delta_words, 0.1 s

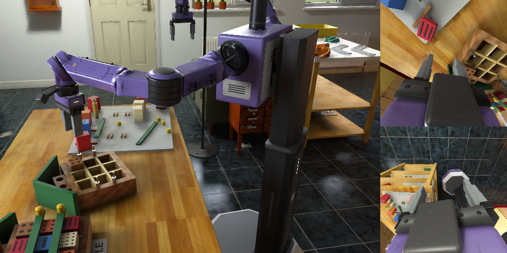R -37 318 1753, 0 100 0, 93 0 35, 94. L -374 474 993, 0 100 -1, 70 -1 -71, 52. Base. Camera 596, 0 42 91, 100 0 0

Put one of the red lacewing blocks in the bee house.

R right 0 tipaway 0 L left 20 up 1 away 68 tipaway 1 ccw 10 B500500500
